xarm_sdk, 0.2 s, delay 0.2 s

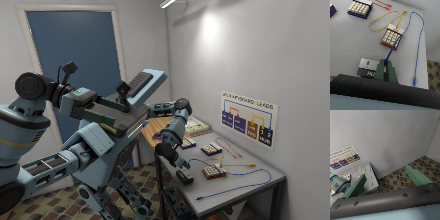R 344 -410 592, 86 29 -42, 33 -94 1, 110. L 440 59 105, 50 45 -74, 67 -74 0, 8. Base. Camera 622 -805 738, -30 90 -31, 95 30 -7
right.set_servo_cartesian([344.4, -410.4, 591.5, 178.3, -65.2, 20.7])
right.set_gripper_position(850)
left.set_servo_cartesian([440.1, 59.4, 104.7, -179.7, -42.5, 41.7])
left.set_gripper_position(61)
base.move(0.0, 0.0, 0.0)

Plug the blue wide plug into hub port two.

right.set_servo_cartesian([345.0, -410.1, 591.6, 178.3, -65.3, 20.7])
left.set_servo_cartesian([438.2, 61.2, 85.1, -180.5, -45.0, 42.3])
left.set_gripper_position(3)
base.move(0.1, 0.0, 0.0)
